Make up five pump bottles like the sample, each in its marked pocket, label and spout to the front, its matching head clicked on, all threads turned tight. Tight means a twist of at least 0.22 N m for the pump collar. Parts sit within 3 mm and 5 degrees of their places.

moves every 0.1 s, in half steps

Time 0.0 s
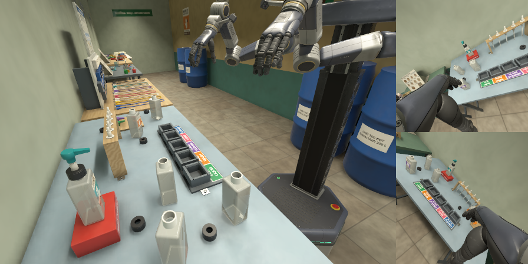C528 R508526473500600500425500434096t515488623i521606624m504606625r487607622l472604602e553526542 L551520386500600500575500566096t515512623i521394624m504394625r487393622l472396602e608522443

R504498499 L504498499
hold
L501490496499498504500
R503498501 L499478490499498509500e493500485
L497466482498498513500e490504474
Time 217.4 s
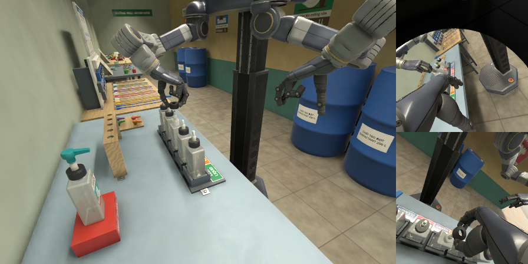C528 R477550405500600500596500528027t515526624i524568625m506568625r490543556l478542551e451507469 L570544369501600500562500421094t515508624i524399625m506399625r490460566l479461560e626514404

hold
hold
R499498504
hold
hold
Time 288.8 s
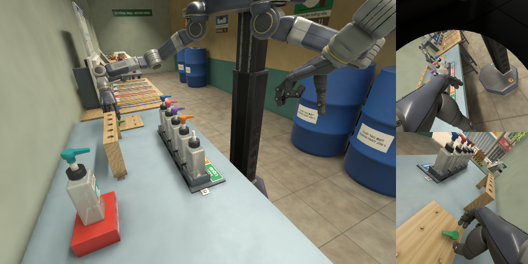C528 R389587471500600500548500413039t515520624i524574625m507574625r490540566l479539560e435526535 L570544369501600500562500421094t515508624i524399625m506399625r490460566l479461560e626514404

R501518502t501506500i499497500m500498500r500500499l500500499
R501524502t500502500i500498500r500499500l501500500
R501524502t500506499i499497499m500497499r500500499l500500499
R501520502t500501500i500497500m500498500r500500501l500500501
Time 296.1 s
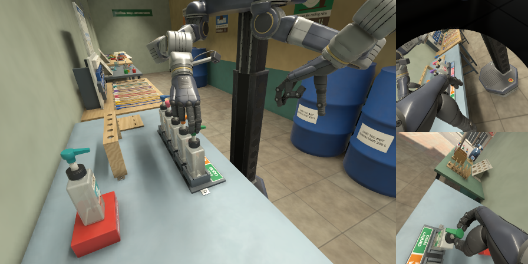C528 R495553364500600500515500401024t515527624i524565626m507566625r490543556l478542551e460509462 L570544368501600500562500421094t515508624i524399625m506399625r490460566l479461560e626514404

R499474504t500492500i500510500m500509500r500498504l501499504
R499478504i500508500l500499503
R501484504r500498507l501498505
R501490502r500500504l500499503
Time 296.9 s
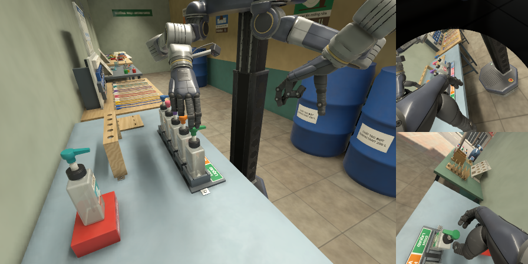C528 R495549364500600500515500401040t515520624i524574626m507574625r490541565l478539558e460507462 L570544369501600500562500421094t515508624i524399625m506399625r490460566l479461560e626514404

R490494516l501500501
R478492530t500497500i500503500m500503500r500499501
R459492557
R439492582t500496500i500503500m500504500e430516566
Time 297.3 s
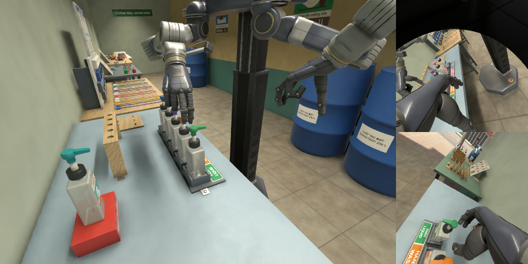C528 R490548370500600500515500401044t515517624i524576626m507576625r490540566l479539559e453508467 L570544369500600500562500421094t515508624i524399625m506399625r490460566l479461560e626514404

R427492596t500495500i500504500m500504500e426520584
R423494603t500497500e432518590
R421494604t500494500i500506500m499506500e439516599
R421496604t500497500i500503500m499503500
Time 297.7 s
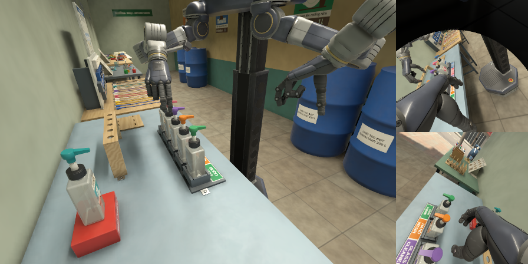C528 R474547391500600499515499401054t515513624i524581626m507581625r490540566l479539559e437512487 L570544369501600500562500421094t515508624i524399625m506399625r490460566l479461560e626514404

R421496604t500493500i500507500m500507500
R422496606t500497500i500503500m500503500e470518606
R419496605t500492500i500508500m500508500e478514610
R419496605t500496500i500503500m500503500e487514607
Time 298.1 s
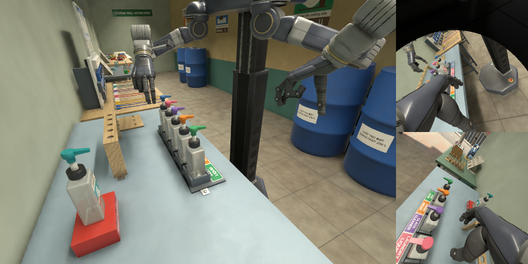C528 R454546416500600499515499401070t515505624i524589626m506589625r490540566l479539559e430516511 L570544369500600500562500421094t515508624i524399625m506399625r490460566l479461560e626514404

R421494604t500492500i500508500m500508500e497514604
R422496606t500496500i500504500m500504500e506512601
R421496604t500492500i500508500m500508500e513510596
R419494605t500496500i500504500m500504500e519508588
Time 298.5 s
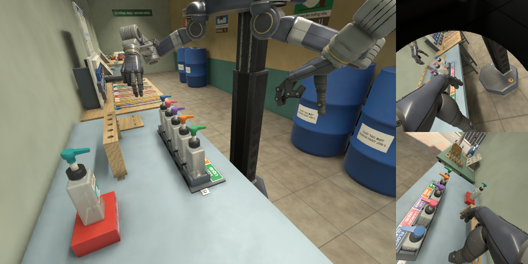C528 R437545438500600499515499401085t515497624i524597626m506597625r490540566l479539559e431520534 L570544369500600500562500421094t515508624i524399625m506399625r490460566l479461560e626514403

R419494605t500494500i500505500m500506500e523506581
R421496604e524504572
R426496598e523502562
R432496590e522500550
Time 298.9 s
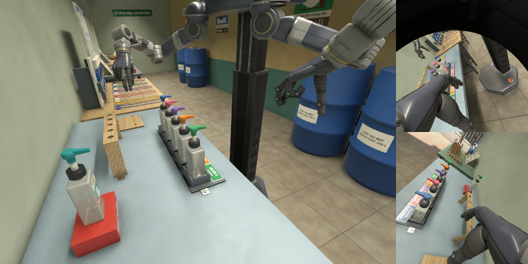C528 R420544459500600499515499401094t515492624i524601626m506601625r490540566l479539559e437521551 L570544369500600500562500421094t515508624i524399625m506399625r490460566l479461560e626514403

R448496569e515496533
R466498546e508494519
R484498522
R496498508
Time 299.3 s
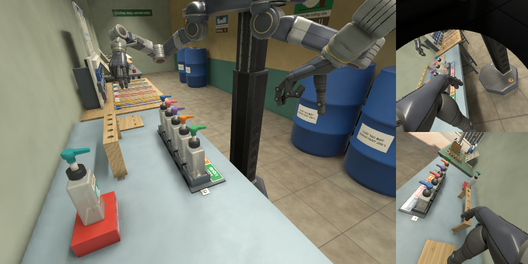C528 R414543468500600500515500401094t515492624i524601626m506601625r490540566l479539559e440521556 L570544369501600500562500421094t515508624i524399625m506399625r490460566l479461560e626514403

hold
hold
hold
hold
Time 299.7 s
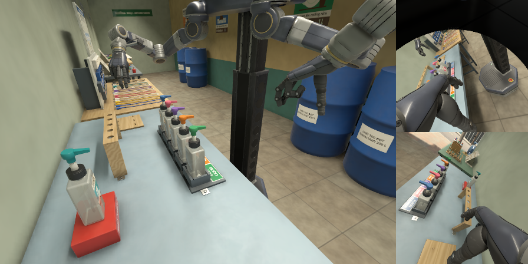C528 R414543468500600500515500401094t515492624i524601626m506601625r490540566l479539559e440521556 L570544369501600500562500421094t515508624i524399625m506399625r490460566l479461560e626514404

hold
hold
hold
hold
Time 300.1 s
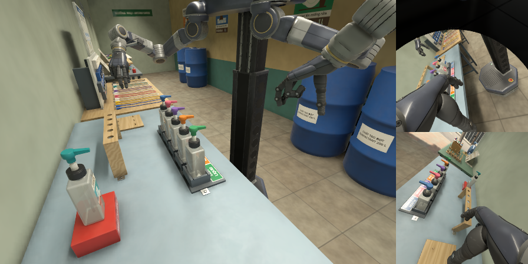C528 R414543468500600500515500401094t515492624i524601626m506601625r490540566l479539559e439521556 L570544369501600500562500421094t515508624i524399625m506399625r490460566l479461560e626514404

done
